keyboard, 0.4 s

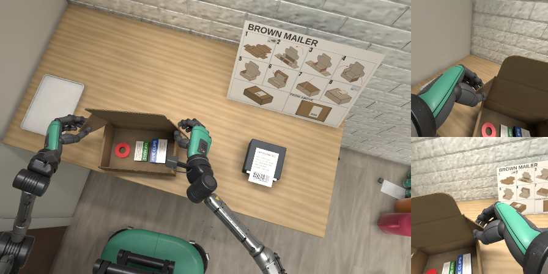R -75 833 242, -57 68 46, 52 -13 84, 12, tips 15 33 124, 21 60 125, 4 60 125, -13 58 122, -28 61 109. L -355 829 253, 57 69 44, 50 13 -85, 9, tips 15 -34 124, 21 -59 126, 4 -58 126, -13 -60 122, -27 -61 109. Base. Camera 1874, 0 97 25, 100 0 0

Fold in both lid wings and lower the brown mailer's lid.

R> x12 thumb 0 5 0 index 0 -6 0 middle 0 -6 0 ring 0 -4 -1 little 0 -6 0 L> x9 thumb 0 -6 0 index 0 -1 -1 middle 0 4 -1 ring 0 6 0 little 0 6 0
